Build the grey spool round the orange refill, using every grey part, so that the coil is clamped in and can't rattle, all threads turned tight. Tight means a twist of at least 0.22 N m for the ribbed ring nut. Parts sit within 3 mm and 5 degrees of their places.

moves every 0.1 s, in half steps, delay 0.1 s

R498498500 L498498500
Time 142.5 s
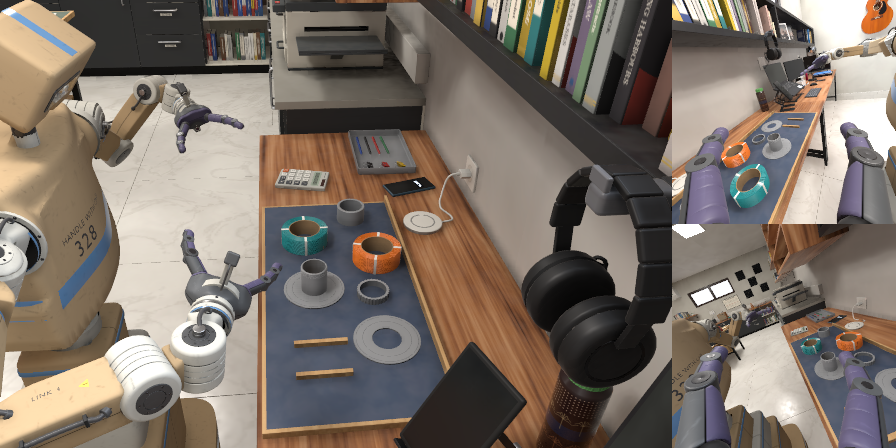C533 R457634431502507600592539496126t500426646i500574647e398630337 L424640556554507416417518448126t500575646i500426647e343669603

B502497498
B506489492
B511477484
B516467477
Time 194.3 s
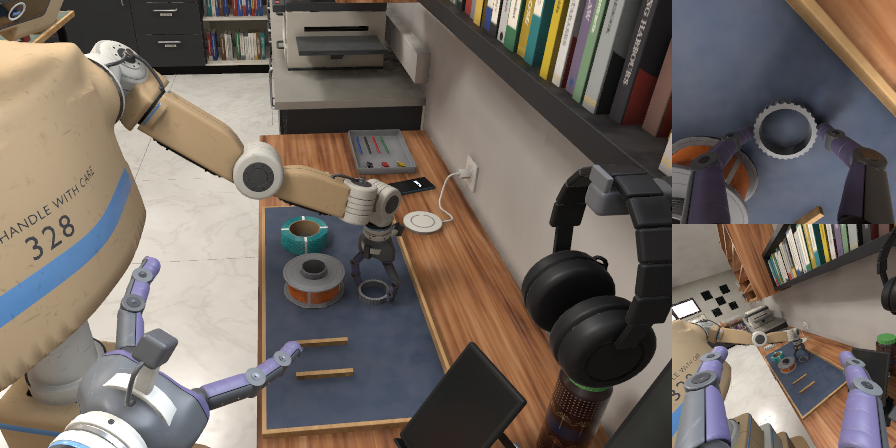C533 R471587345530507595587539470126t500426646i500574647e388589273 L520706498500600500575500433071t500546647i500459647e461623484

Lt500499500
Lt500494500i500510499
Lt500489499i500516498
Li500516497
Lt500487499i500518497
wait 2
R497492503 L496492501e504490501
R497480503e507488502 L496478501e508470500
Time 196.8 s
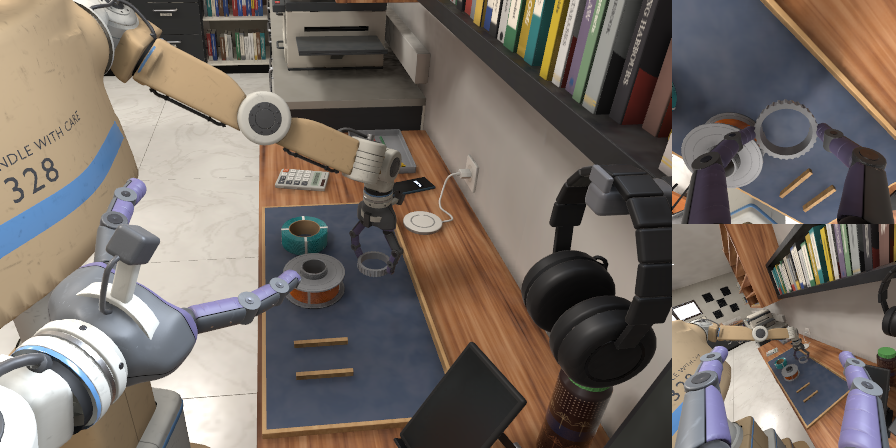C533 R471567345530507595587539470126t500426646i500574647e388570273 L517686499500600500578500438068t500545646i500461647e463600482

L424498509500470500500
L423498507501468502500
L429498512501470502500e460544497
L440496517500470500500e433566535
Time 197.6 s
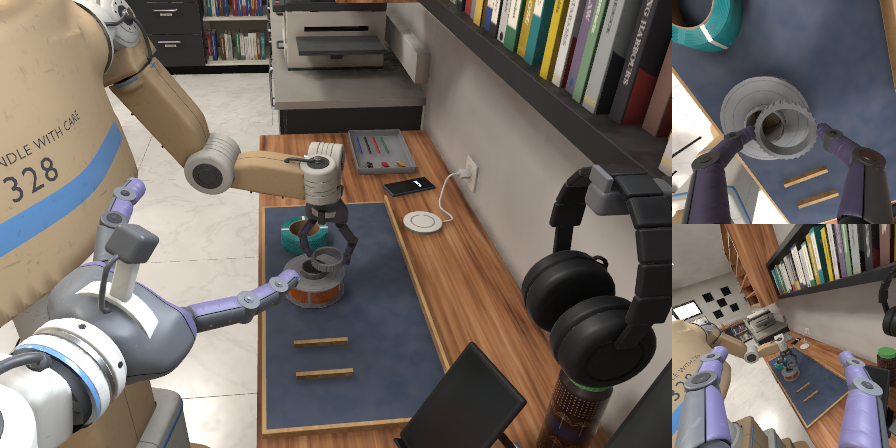C533 R471567345530507595587539470126t500426646i500574647e388570273 L491685502501600501596499473068t500545646i500461647e436624491

L466498503498486501500e467512530
L482498503
hold
hold
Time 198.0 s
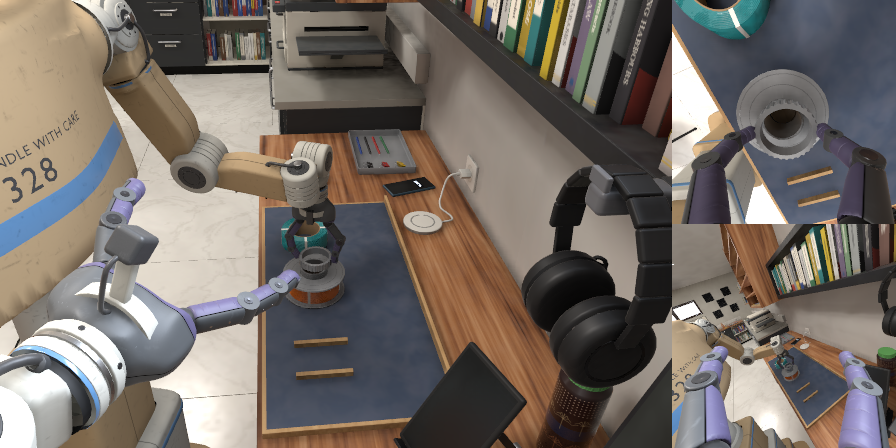C533 R471567345530507595587539470126t500426646i500574647e389570273 L487686502501600500598499480068t500545646i500461647e431626495

L498496501
hold
L497498503498500501500
hold
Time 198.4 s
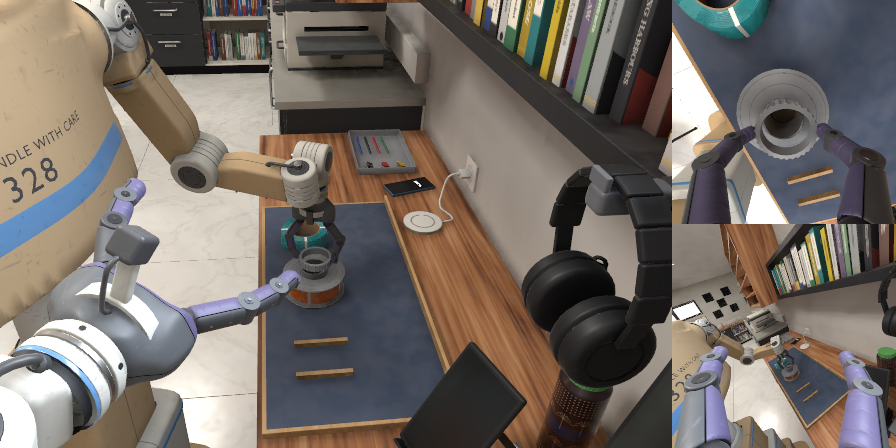C533 R471567345530507595587539470126t500426646i500574647e388570273 L486686502500600500598500480068t500545646i500461647e431626495

hold
L497506503
L495514505
L495514504
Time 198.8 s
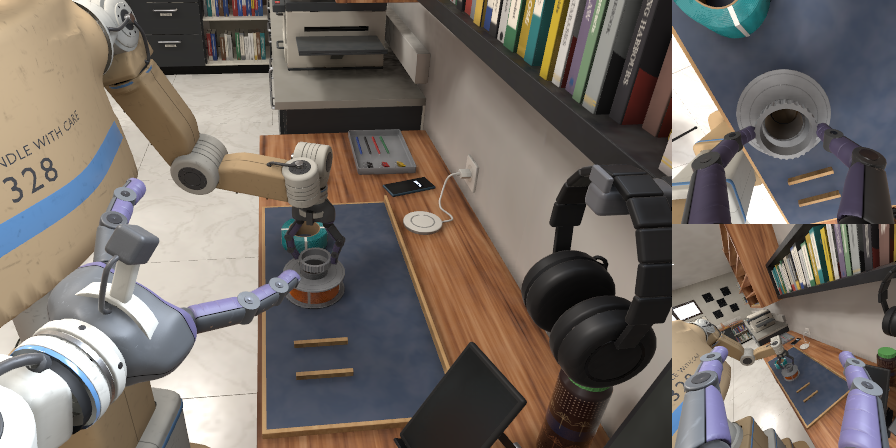C533 R471567345530507595587539470126t500426646i500574647e388570273 L486687503500600499598500479068t500545646i500461647e432626492

L496510501e495506481
L496508501e492506486
L496508501e496502485
L498508501502500499500e498500484
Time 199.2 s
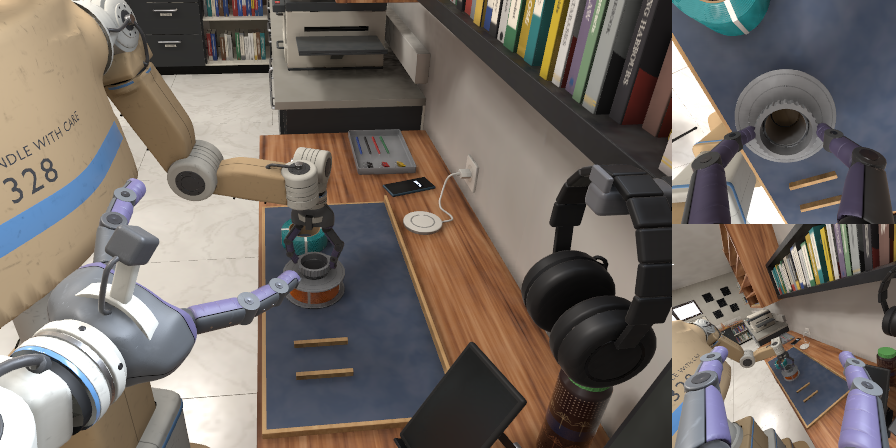C533 R471567345530507595587539470126t500426646i500574647e388570273 L486690503500600499598500479068t500545646i500461647e430627489

L498508501e498502486
hold
hold
L499500502500546500500t500485498i500522496
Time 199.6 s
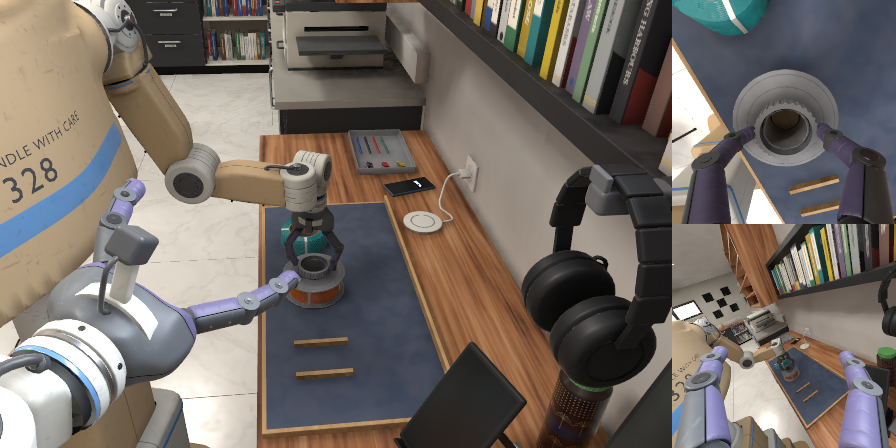C533 R471567345530507595587539470126t500426646i500574647e389570273 L486691503500600500598500479068t500545646i500461647e430627487

L499500504500590500500t500476496i500534491
R497498503 L499498504500606500500t500474495i500538489
L499498504499610498500t500473495i500539488
L499498504499610498500
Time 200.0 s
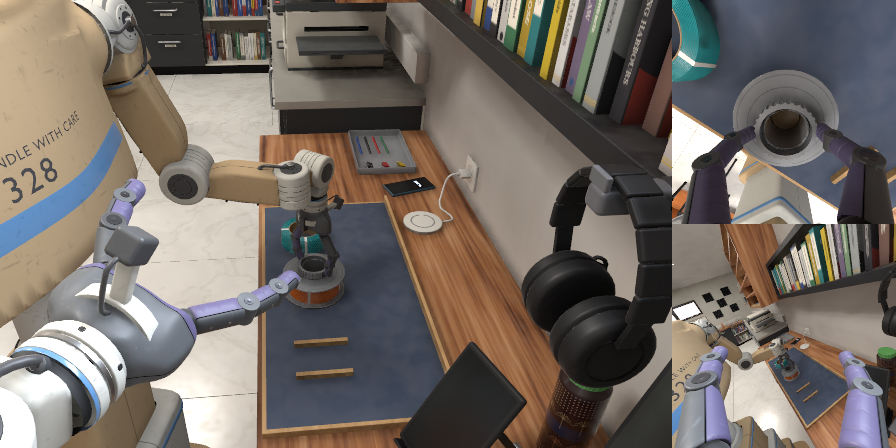C533 R471567345530507595587539470126t500426646i500574647e389570273 L486691503500600500559500419066t500544646i500461647e425629488

L499498504500608500500
L499498504500608500500
L501498504500610500500
L501498504499610498500
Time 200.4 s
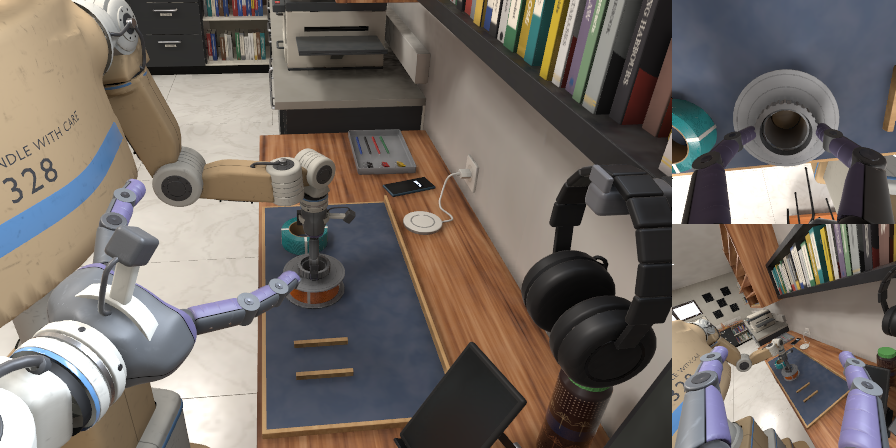C533 R471567345530507595587539470126t500426646i500574647e388570273 L487691503500600501482500402066t500544646i500461647e422630489

L501498502498610499500
L501498502500608500500
L501498502500610500500
L501498502500608500500
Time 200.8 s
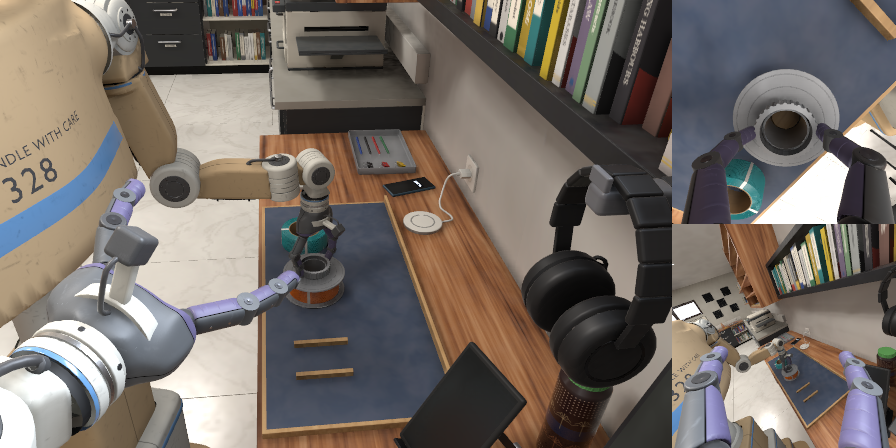C533 R471567345530507595587539470126t500426646i500574647e389570273 L487691503500600500416500446066t500544646i500461647e421630488

L501498502499608498500
L500498500498606499500
L500498500500608500500
L500498500500608500500
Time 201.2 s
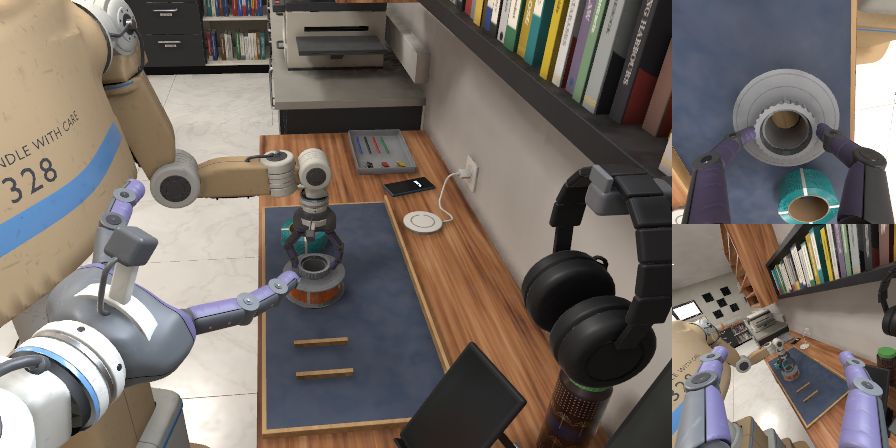C533 R471567345530507595587539470126t500426646i500574647e389570273 L487692502500600500403500523066t500544646i500461646e421631488

L500498500500608500500
L498498501500608500500
L498498501500608500500
L498498501498608501500
